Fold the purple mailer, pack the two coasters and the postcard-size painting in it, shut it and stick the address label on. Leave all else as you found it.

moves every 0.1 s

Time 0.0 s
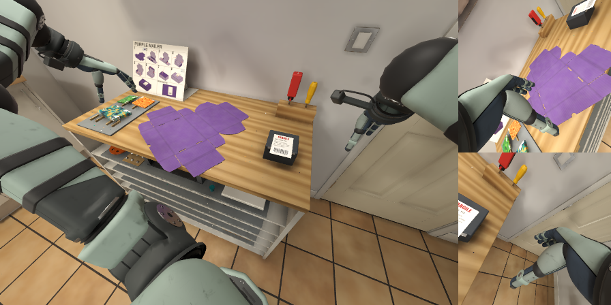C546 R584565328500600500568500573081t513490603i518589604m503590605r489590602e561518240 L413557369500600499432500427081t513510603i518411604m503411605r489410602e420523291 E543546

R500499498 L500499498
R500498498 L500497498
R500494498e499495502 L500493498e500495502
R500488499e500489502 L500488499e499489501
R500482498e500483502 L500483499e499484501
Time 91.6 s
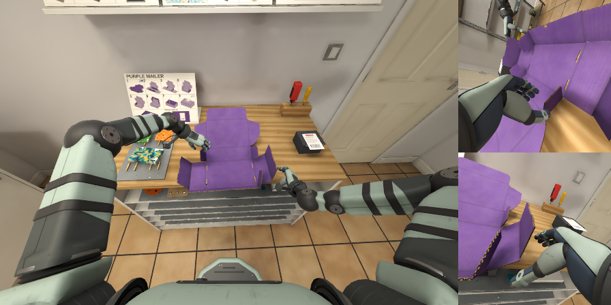C550 R555650339458584535541483589081t513490603i518589604m504590605r490590602e612566282 L467640372498597525402494518041t513486604i517433605m503433605r489432602e432558304 E500550

hold
hold
hold
hold
R500499498
hold
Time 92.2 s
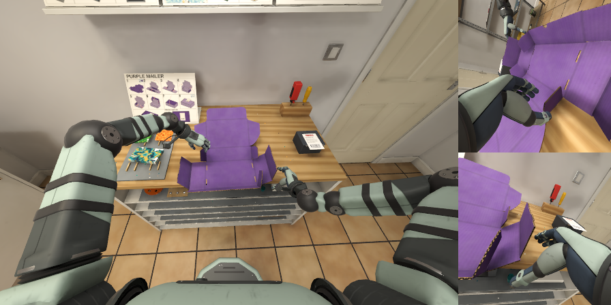C550 R555650339458583536541482589081t513490603i518589604m504590605r490590602e612566282 L467640372498597525402494518043t513489604i517433605m503433605r489432602e432558304 E500550

R500499498
hold
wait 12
R497510500 L500506500t500498500i500502500m500502500r500502500
R494521502 L500513501501501500500t500495500i500505500m500505500r500505500
R492526503 L500516502
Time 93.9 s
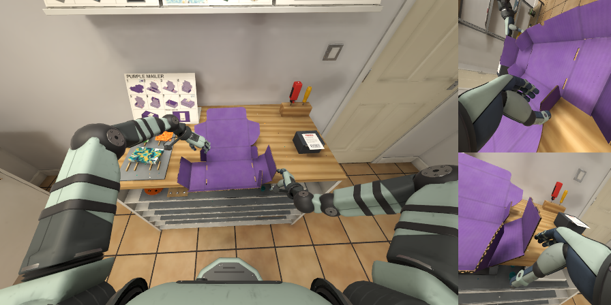C550 R553656340458583536541482589081t513490603i518589604m504590605r490590602e610569285 L467644373498597526402493518038t513486604i517436605m503436605r489435602e432561305 E500550

R492524503500500500500 L500515502t500495500i500505500m500505500r500505500
R495514500 L501515501t500496500i500505500m500505500r500505500
L501513500500500501500t500496500
L500507499t500496500m500501500
Lt501486497i500508498m500504499
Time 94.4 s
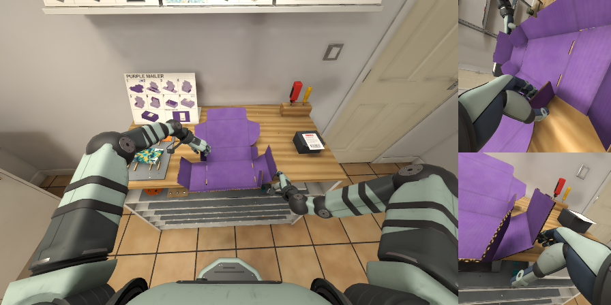C550 R552661340458583536541483589081t513490603i518589604m504590605r490590602e606574289 L467650374498597526402493519026t513480604i517442605m503441605r489441602e434568306 E500550

Lt499500500i501500500m500500501
Lt499502500i500501500m500501500r500501500
Lt499502502i500502501m500503501r500504500
Lt500498501m500505500
L500499498t500496500i500505500m500505500r500504500
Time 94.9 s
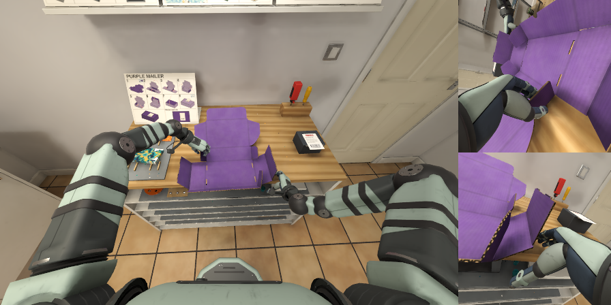C550 R552661340458583536541483589081t513490603i518589604m504590605r490590602e606574289 L467650374498597526402493519018t513476605i517447605m503446606r489444602e434568306 E500550

Lt500494500i500506500m500506500r500504500
Lt500495500i500505500m500505500r500504500
Lt500495500i500506500m500505500r500504500
Lt500495500i500506500m500506500r500504500
Lt500495500i500506500m500506500r500504500
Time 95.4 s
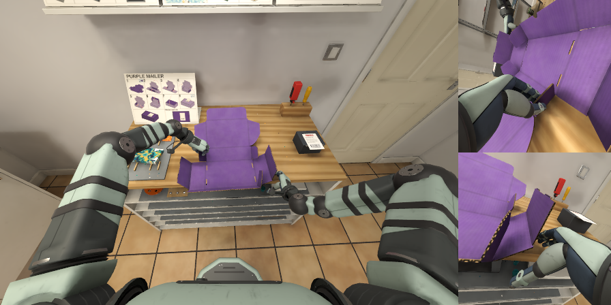C550 R552661340458583536541483589081t513490603i518589604m504590605r490590602e606574289 L468650374498597526402493519004t513470605i518454606m503454606r489450602e434568306 E500550

Lt500500499i500502500m500506500r500504500
Lt501487495i499510496m500503498r500507500
Lt503474487i499517491m500506495r500508500
Lt505464479i499520488m501507494
Lm501506496
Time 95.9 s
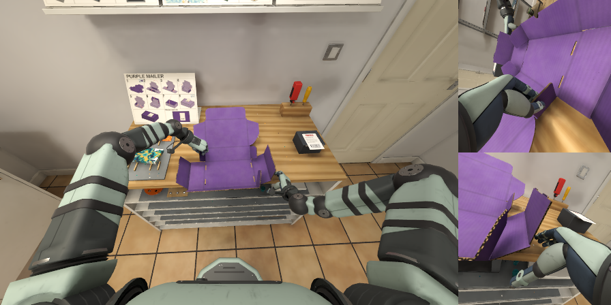C550 R552661340458583536541483589081t513490603i518589604m504590605r490590602e606574289 L468650374498597526402493519000t513466603i516455605m504457604r489459602e434568306 E500550

Lt505467481i500522488m501507497r500502500
Lm500508496r501505498
Lt504469481i499523487r502506497
hold
L500501496502500500500
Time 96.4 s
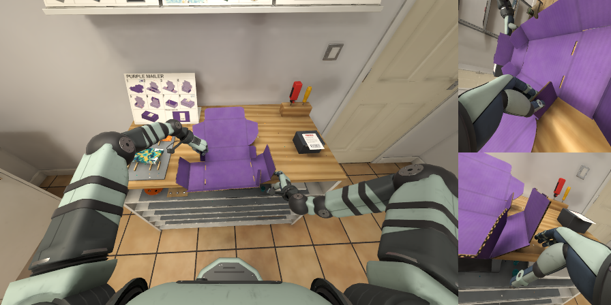C550 R552661340458583536541483589081t513490603i518589604m504590605r490590602e606574289 L468650374498596526402493519000t514466603i517455606m504457604r490461602e434568306 E500550

L501501489507500500500
L501501481512500501500t503469481r500503498e492470494
L500503477514500501500
L500506477514500501500
L501509478514500501500
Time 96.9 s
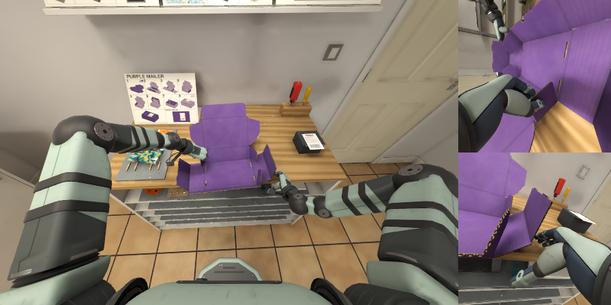C550 R552661340458583536541483589081t513490603i518589604m504590605r490590602e606574290 L468650366497589546402488517000t514466603i517455605m504458604r490461601e430555304 E500550

R497499500 L501512479514500502500
R489498499e497503504 L500514481514500502500
R482495498500499500500 L499516484512500501500
R483492498 L498515490t502469481i498523487m500506497
R486491499501500499500 L497514496
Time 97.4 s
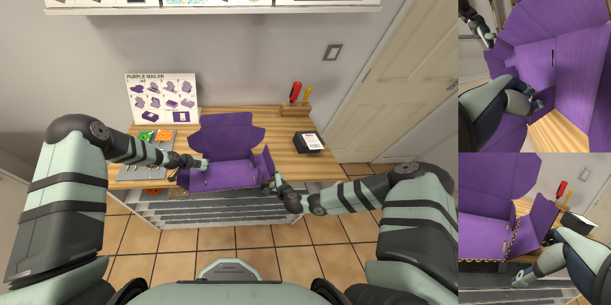C550 R546659340458583536541482589081t513490603i518589604m504590605r490590602e604574292 L469655359496576565402483514000t514466603i517456605m504458603r490461601e429553303 E500550

R487491499 L497514499499500501500
R486493499501500499500 L497514501
R486493500 Lt504468481i498522489m500507497
R487495500501500499500t500502500i500496501m500496500r500497500
R491497502500501500500t500502501i501495502
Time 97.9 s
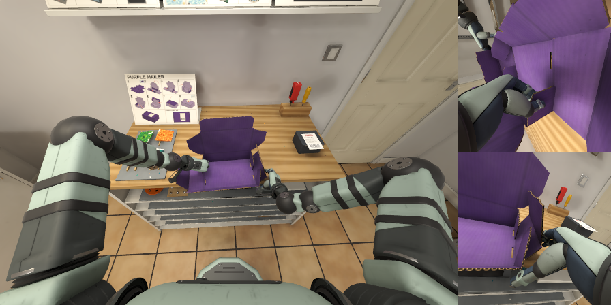C550 R539655341459583538541480589081t513491604i517589604m504588605r490588602e600574295 L469657360496576565402483514000t514466604i517456606m504458603r490461601e429555305 E500550

R494498503498503501500t499505501m500498500r500498500
R497499503497504501500i501497501m500496500r500496500
R497499504497504501500t500511502i500493502m500497501r500494500
R496498504497504501500r500494500
R497497504498504501500t501508502i500496501
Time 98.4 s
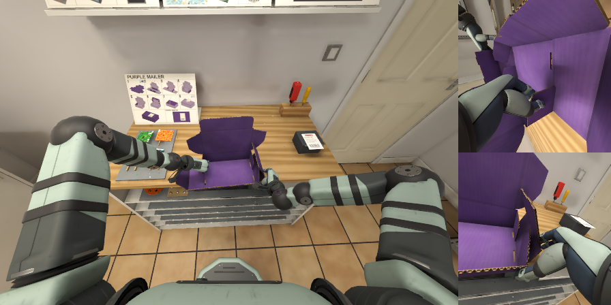C550 R538654342460584538549484586069t512501606i517581607m504584606r490581602e603578293 L469657360496576565402483514000t514466604i517456606m504458603r490461601e429555305 E500550

R497497504498503501500t501506501i500497500m500499500
R496498505498501501500t501505500i501497500
R495498504498499501500t501506500m500498500
R495499504499496500500t502506501i501499500
R495500503500493499500t503507500i500499499m500498500r500499500
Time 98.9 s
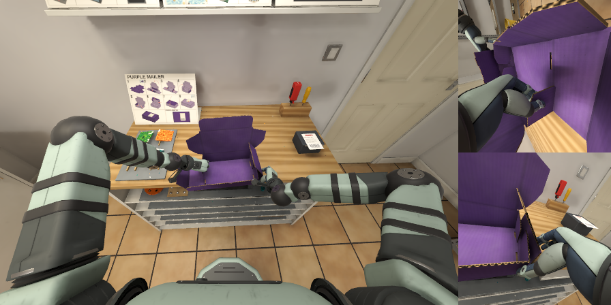C550 R536653344459584535547487587059t511507606i517575608m504582606r490581602e604580292 L469657360496576565402483514000t514466604i517456606m504458603r490461601e429555305 E500550

R495499502501492499500t503507500i500499499m500498500
R497499501501495500500t503507500i500499499
R498500501t502508500i501498499m500497500r500498500
R498500501500499500500t502509499i501498499
Rt501509499i501497499m500497500
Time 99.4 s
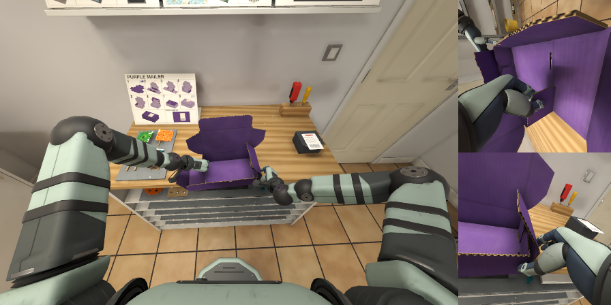C550 R536653344457584533541486590050t512513606i516572608m504579606r490579602e604578292 L469657360496576565402483514000t514466604i517456606m504459603r490461601e429555305 E500550

R498500501t501510499i501496499m500497500r500498500 L497510500
Rt501512498i501493498m500495500r500496500
Rt502518495i501487496m500489499r500493500
Rt502517495i501487496m500489499r500491500
Rt501510497r500490500
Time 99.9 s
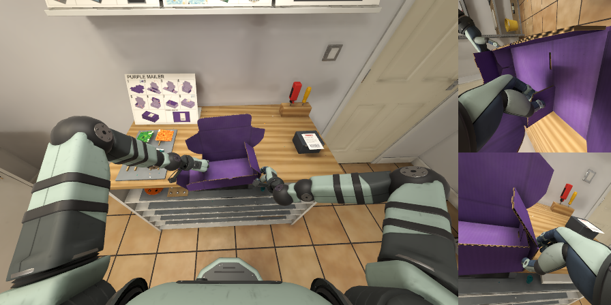C550 R536653344457584533541486590029t513524603i517564606m504567605r490570602e604578292 L469657360496576565402483514000t514466604i517456606m504459603r490462601e429555304 E500550

Rt500508498i501490498m500491499r500489500
R497500502500498500500t500504499i500494499m500497500r500497500
R495499505502495501500t500501500i500499500m500503500r500505500
R494496506505493500500i500501500
R493493504509493498500t501500500m500505500r500506500
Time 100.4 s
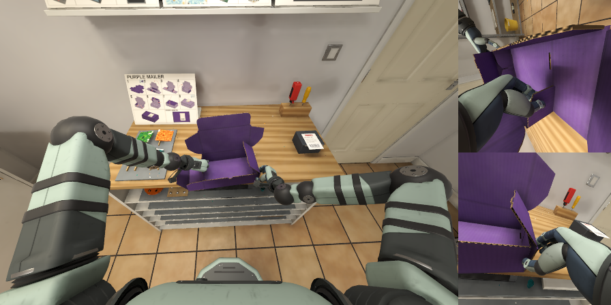C550 R535652345455583534535481592029t512524604i515565605m504567605r490569602e604577291 L469657360495576565402482513000t514467604i517457606m504459603r490462600e429555304 E500550

R492492502512492496500t501501500i501499500m500501500r500502500
R491491501513489496500t501500500i501498500m500501500r500501500
R490490502514485496500t502498500i502501500m500503500r500504500
R488490502514481493500t502493500i502504500m500507500r500507500e496503503
R486492501512479490500t502496500i502501500m500503500r500503500
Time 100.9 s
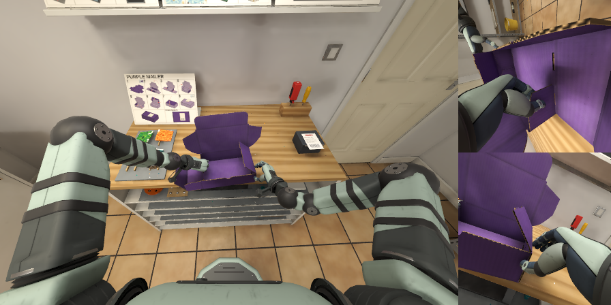C550 R531648345454579541508458590040t514518604i514569605m504572605r490575602e601578293 L469656360495575566402482513000t515466604i517456606m504460603r490463600e429555304 E500550

R485494501508478487500t501492500i504503500m500504500r500504500
R483495502504479484500t500493500i505502500r500502500
R481497501500483481500t498489500i506507501m500505501r500505500
R481500500497488478500t498493500i506508501m500502500r500502500
R487506500493494476500t499494500i504508500m500504500r500504500
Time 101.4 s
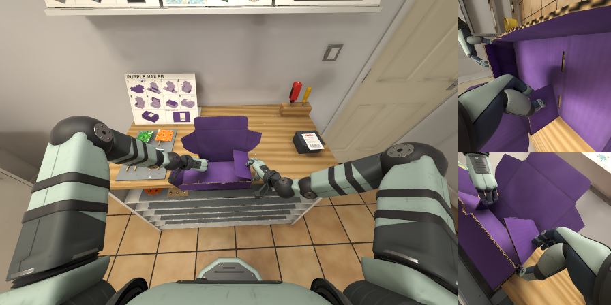C550 R525648346473591531469461587057t511506604i518575605m504576605r490579602e596565297 L469657360495575565402482513000t517467604i517457606m504461602r490463600e429555304 E500550

R490508500491499474500t501498500i503502500m500501500r500501500
R491510500490501472500r499500500e436464519
R493512500490502475500i501499500m500498501r499500500e436475516
R497512500493502485500i499496500m501495502r500497500
R499512499494500494500t504509501i498495501m502497503r500493500
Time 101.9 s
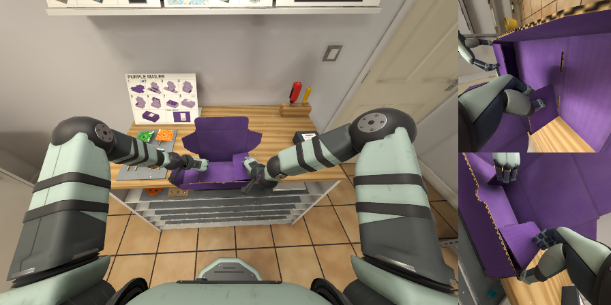C550 R524648347508597524462481590062t508502604i519576605m501577603r489579602e573550305 L469657361495575566402482513000t517466604i517457606m504461602r490463600e430555305 E500550

Rt505518500i498491501m502495503
R501512498495500499500t505524498i498488500m502494502
Rt506526497i499486500m502492502
Rt506518499
Rt507508500i499490500
Rt507503501i499493500m502493502
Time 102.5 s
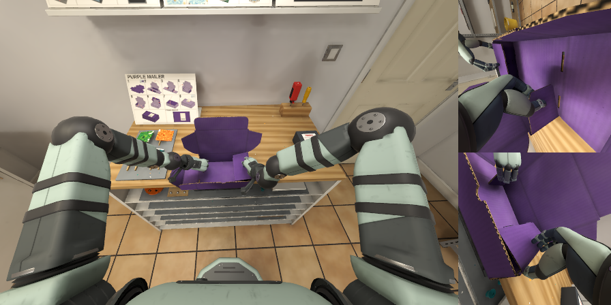C550 R524648347508597524461481590050t505513604i518574605m501577603r489574602e571549305 L469657361495575566402482513000t517467604i517457606m504461602r490463600e430555305 E500550

R501510498495497497500m502494502
R502507498495489492500t507500501i499496500m502495502
R502504499496482490500t506497501i499497500m502496502
R503504499496477493500t504495500i500498500m502498502
R503505501495475498500t502498500i501498500m501497501r500498500
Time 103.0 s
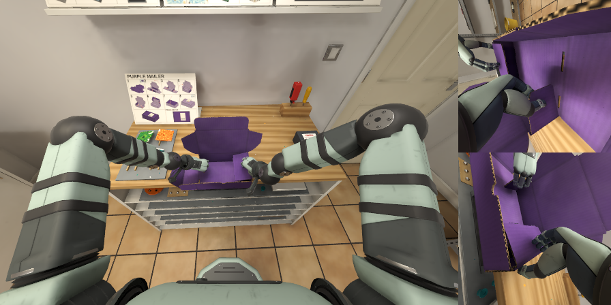C550 R524647347512596525439487578052t512509605i517573605m502573605r489574602e574546302 L469657360495576565402482513000t517466604i517456606m504461602r490463600e430555304 E500550

R503505502494472501500t501504499i501498500m501499500
R502504504493471502500t501514499i500493500m501496500r500496500
R501504505491472503500t502526495i500486499m501493500e512511500
R500505505490473502500t502524495i500484499m501492500r500497500e505513503
R500505505489473501500t500491501i501498500m500497501
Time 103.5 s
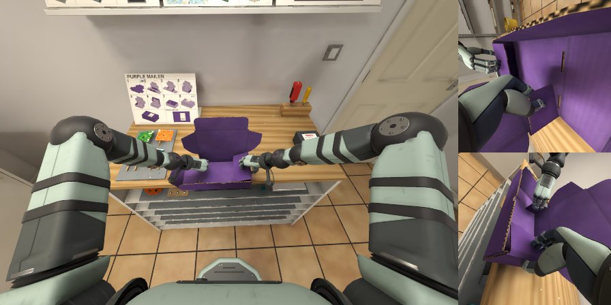C550 R524648349498599516409492540032t513522603i517565605m503568604r489569602e582550301 L469657360495575565402482513000t517467604i517457606m504461602r490463600e430555304 E500550

R499504505491474499500t500493501i501500500r500498500
R498505505496478497500t499494501i500501500m500498501r500496500
R499505503500482496500t499498500
R500505502501483495500m500498501
R501505502501486496500
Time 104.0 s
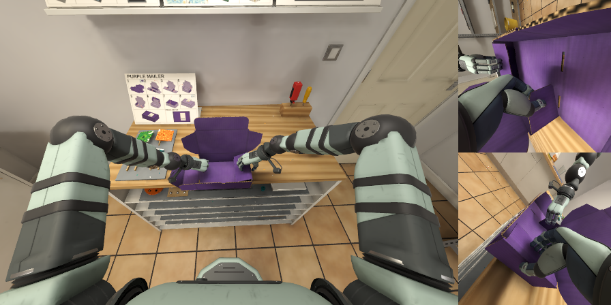C550 R523648351498600509400498501037t512515604i517564605m503564605r489565602e575553304 L469657360495576565402482513000t517467604i517456606m504461602r490463600e430555304 E500550

R501504501500492498500
Rm501501501
hold
hold
R502514501509500499500t500502500i500498500m500498501r500497500
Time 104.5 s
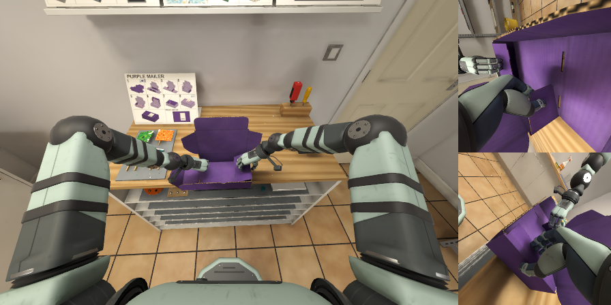C550 R522649351499600509400499494036t512514604i517564605m504563605r489565602e573554305 L469657360495576565402482513000t517467604i517456606m504461602r490463600e430555304 E500550

R503523503518500500500t500505500i500496500m500496500r500495500
R504524505518500500500i500501500m499500500r500494500
R506520507514500500500t501500500i500500501m500499500r500495500
R505519508512500500500t501505499i500496500m500499500
R505517508511501500500
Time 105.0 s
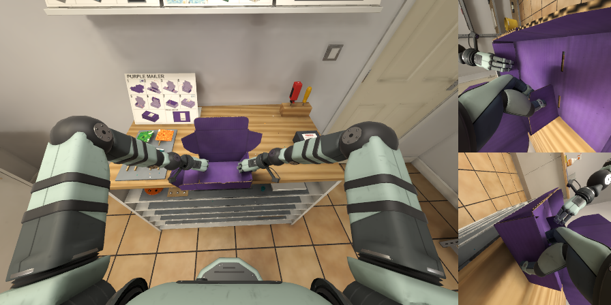C550 R523659355497592538400500494030t513519604i517563606m503562605r489558602e574559306 L469657360495576565402482513000t517467604i517456606m504461602r490463600e430555304 E500550

R505512505507501500500t500506499i500494499m500497499r500498500
R503504502503500500500t500505499i500495499m500496499r500497500
R502501501t500506499i500495499
Rt500506499i500494499m500497500
R500500500t500506499i500494499m500497500r501497499 L500500500500500500500
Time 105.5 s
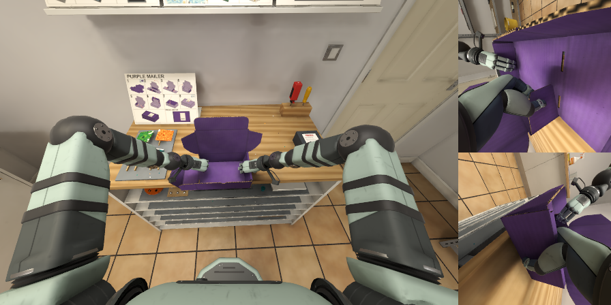C550 R524661356498591542400500494019t513526603i518558605m504558605r489556602e574561306 L469656360495576565402482513000t517466604i517456606m504461602r490463600e430555304 E500550

Rt500507499i500494499m500496500
Rt501508498i500494499m500496499
Rt501510497i500494499m500496499
Rt501511497i500494499m500496499
Rt501512496i499494498r500499500
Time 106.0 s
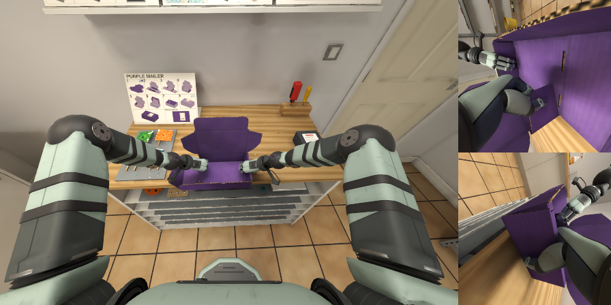C550 R525661356498591542400500494012t513528603i518553604m504553604r490553602e574561305 L468656360494575566402482512000t518465604i517456606m504461603r490463600e429554303 E500550

Rt501513496i499494499m500497500
R499499498t501515495i500493498m500497499 L501506498499501500500
R500499498t501516494m500496499r500499500 L502511496498501500500
R500499498t502517493i500491497m500495498r500498500 L501512495
R499498499t502518493i499490497m500494498 L501512495
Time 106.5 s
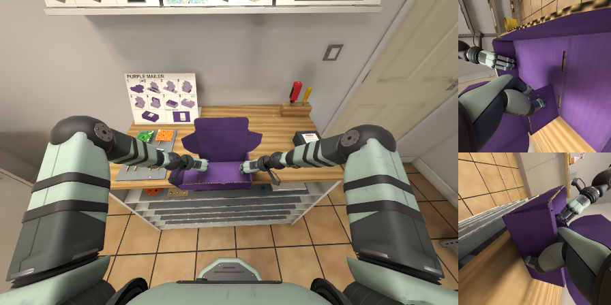C550 R525661356498591542400500494010t513530603i518553605m503552604r490552602e575561306 L469657360495575566402482513000t517466604i517456606m504461602r490463600e430555304 E500550

R499497500t502519492i499489496
R500496500t502520491i499489496m500494498r500498499
Rt502521491i500488496m501493498r500497499
Rt502522491
Rt502523489i499487495m500493497
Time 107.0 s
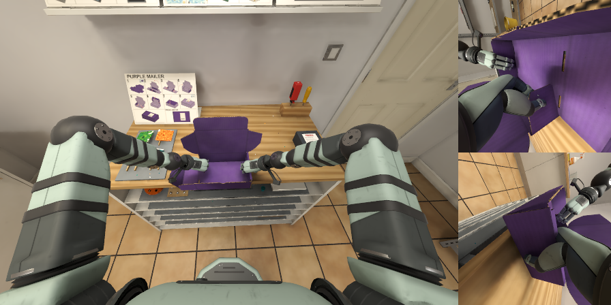C550 R525660356498591542400500494006t514532603i518550604m504550605r490550601e575560306 L469657360495575566402482512000t517466604i517456606m504461602r490463600e430555304 E500550

Rt502524488i499487495m500493497
R498498500t502524488i499487495m500492497
Rt503525487r500498499
R498503500t502524488
R499508499t502521491i499491497m500495498r500499500
R499509498t501518492i500492497
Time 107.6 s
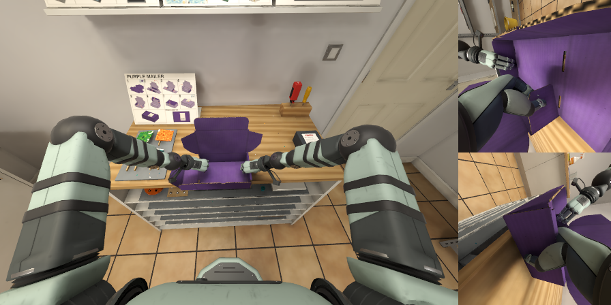C550 R525661356497591542400500494004t513532603i517548604m503548604r490549601e575561306 L469657360495575566402482512000t517466604i517456606m504461602r490463600e430555304 E500550

R500511498t501517493i500493498m500496499
R500514499t502516494i500494498m500497499
R500517499t502515494i499493497
R500517499
Rt502515494i500494498
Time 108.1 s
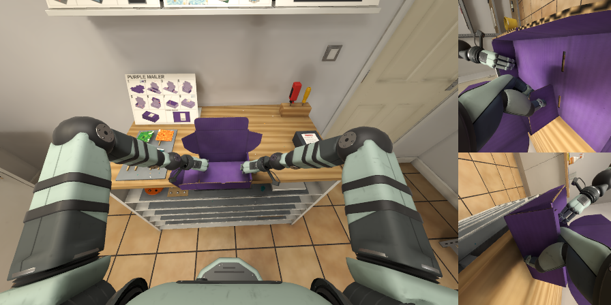C550 R525662357497590542400499495004t512530603i517547603m503548604r490549601e574563308 L469657361495575566402482512000t517466604i517456606m504461602r490463600e430555305 E500550

hold
R501516499500499500500
Rt502515495i500496499 L501511496497501500500
hold
Rt503517494i500495498
Rt504527487i499489495m501495498r500498500
Rt505533482i499486493m501493496r500497499
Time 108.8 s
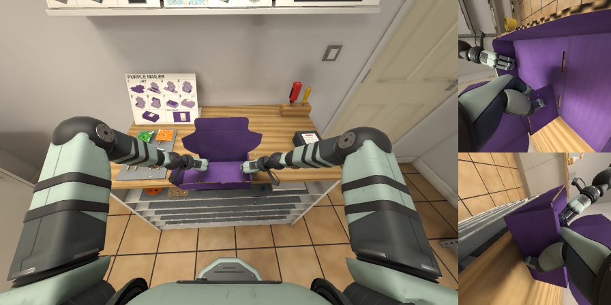C550 R525662357497591542400499495004t512529603i517546603m503546604r490548601e574563308 L469657361495575566402482513000t517466604i517456606m504461602r490463600e430555305 E500550

Rt506534482i499485493
Rm500493497r500498499
Rm500493497
Ri497486493
Rt505534481
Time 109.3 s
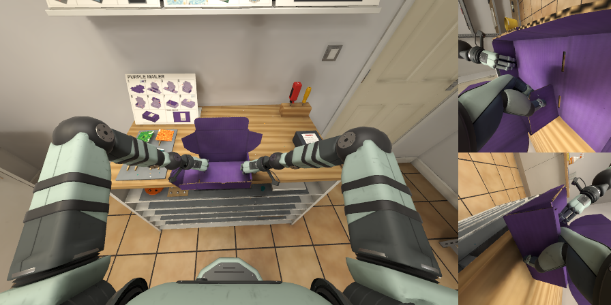C550 R525662357497591542400499495003t513529604i519545604m504546604r490547601e574563308 L469657361495575566402482513000t517466604i517456606m504461602r490463600e430555305 E500550

hold
R502515499t505529485i502487494m500494497
R501511499t502513496i502494498m500498499r500499500
R501506499t501500500i499500500m501500500r500501500
R500501498t500499500i496501500m500501500
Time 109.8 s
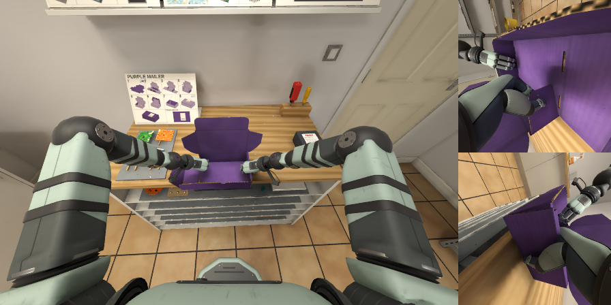C550 R525662356497591541400500494005t512528604i517546604m504546604r490547601e574562307 L469657361495575565402483513000t517466604i517456606m504461602r490463600e430555305 E500550

R499496499r500501500
R499495500
hold
R500499499
Rt500503499
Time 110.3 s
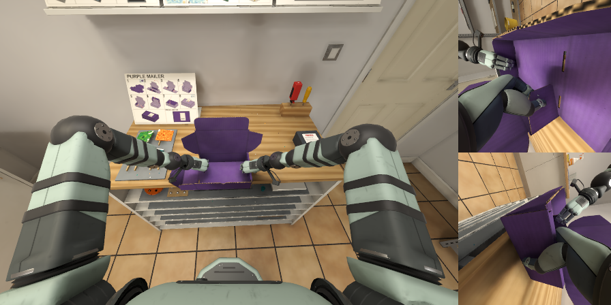C550 R524661355497591542400499494009t512526604i515547604m503547604r490548601e574561306 L469657360495576565402482513000t517466604i517456606m504461602r490463600e430555304 E500550

Rt500501500i502502501m500502502r500502501
Ri503500501m500498501r500499501
Ri502499501m500497501r500498501
Ri501497501m500495500r500496501
Ri500496500m500499500r500496500
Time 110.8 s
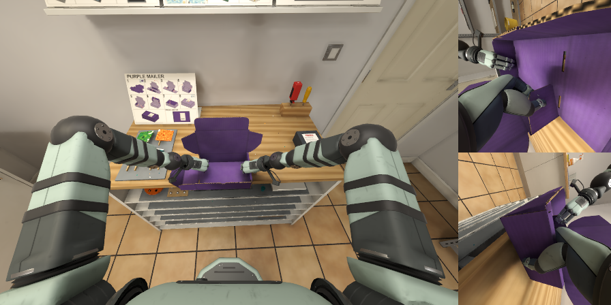C550 R524661355497591542400499494008t512525605i518547606m503545606r490546602e575561306 L469657360495576565402483513000t517466604i517456606m504461602r490463600e430555304 E500550

Ri500495500r500496500
Rt501508499i500497499m500498499r500495500
Rt502514496i499495497m500496498r500498499
Rt502520493i499492495m500494497r500497498
Rr501496498
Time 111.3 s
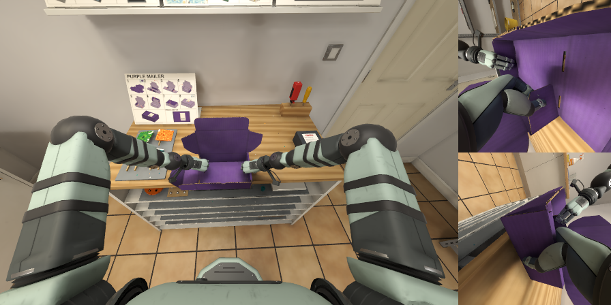C550 R525661355497591542400500494004t512527604i517545605m503544605r489544602e575561306 L469657360495576565402483513000t517466604i517456606m504461602r490463600e430555304 E500550

Rt502519494i500490496m501494498r501497499
hold
Rr501496498
Ri498491496
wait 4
R500501501
hold
hold
R502505501
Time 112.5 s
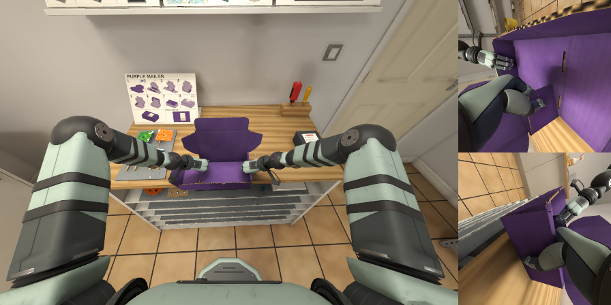C550 R524661356497591542400500494004t512527605i517544605m504544606r490544602e574561306 L469657360495576565402482513000t517466604i517456606m504461602r490463600e430555304 E500550

R503509501
R504512501m500494497r500498499
R504514501
R503517501
R503518501
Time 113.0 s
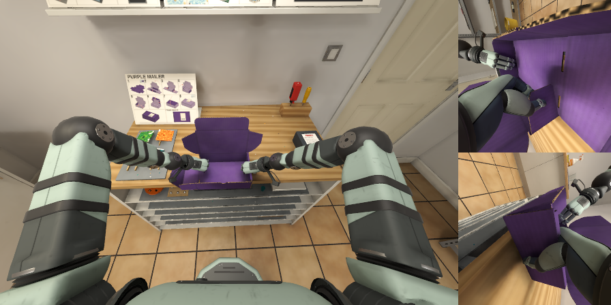C550 R525662357496590543400499494004t511527605i517543605m504544605r490544602e575563308 L469657361495575566402482513000t517466604i517456606m504461602r490463600e430555305 E500550

hold
R504516500
hold
hold
Rt505528488i499486494m500492497r500497499
Rt506537480i499481490m501489494r501496498
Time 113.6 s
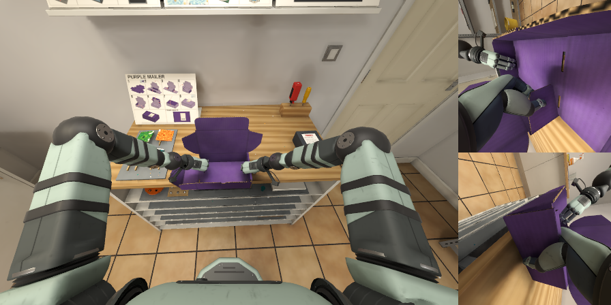C550 R524663357497590543400499494004t511527605i518543605m503543605r490544602e574563308 L469657361495575566402482513000t517466604i517456606m504461602r490463600e430555305 E500550

hold
Rr501496498
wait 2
R504512501t503521493i499490496m502495498r500498499
R503509501t500500501i500499500m500499500r501500500
R503506501t500499500i501500500m499500500r500501500
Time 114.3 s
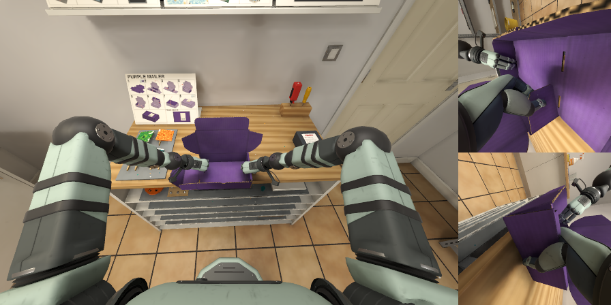C550 R524663356497591542400499494006t510525605i517543605m501543605r490544602e574563308 L469657361495575565402483513000t517466604i517456606m504461602r490463600e430555305 E500550

R503503501i501501500m499501500
R503502501t500500499r500502500
Ri500501499m500501499
R502502500t500496499i500505499m500505499r500505500
Rt501496499i500509499m500510499r500508500
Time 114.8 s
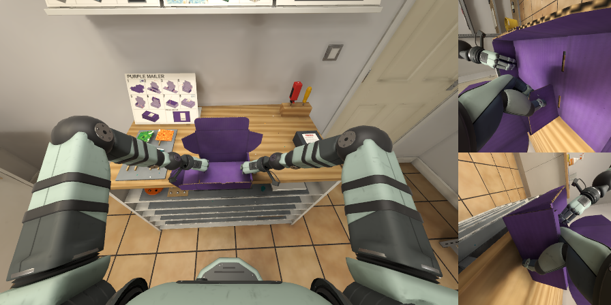C550 R524662356497591542400499494012t510523604i517547604m501547604r490548602e574562307 L469657360495576565402483513000t517466604i517456606m504461602r490463600e430555304 E500550

Rt502498500i500509500m501511500 L500511496
Rt502501500i500505501m502506501r500505500
Rt501503500m502501501
Rt501504500
Rt500501500i500501500m501500500r500502500
R502497500
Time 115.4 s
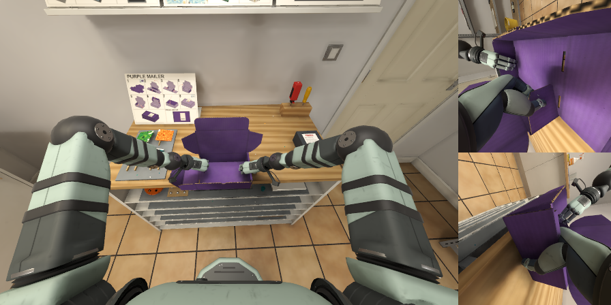C550 R525662356497591542400499494018t513524604i517554605m503554605r490554602e574562307 L469657360495576565402483513000t517466604i517456606m504461602r490463600e430555304 E500550

R502492499
R501493499
hold
hold
hold
hold
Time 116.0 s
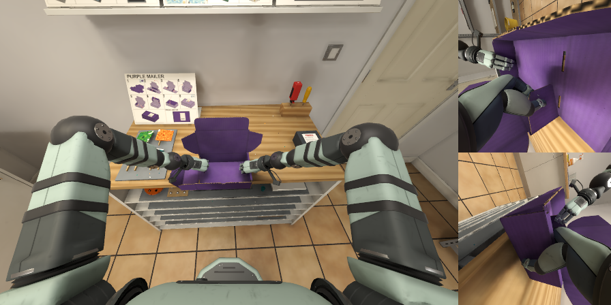C550 R525660355497591542400499494019t512523604i517555605m504555605r490556602e575560306 L469657360495576565402483513000t517466604i517456606m504461602r490463600e430555304 E500550

R501480498492500499500t500496500i500504500m500504500r500504500
R501460496484501499500t500493500i500507500m500508500r500507500
R501451494480501499500t500490500i500510500m500510500r500510500e503469490
R501456494481501499500t500489500i500511500m500511500r500511500
R501472497488501500500t500489500i500510500m500510500r500510500
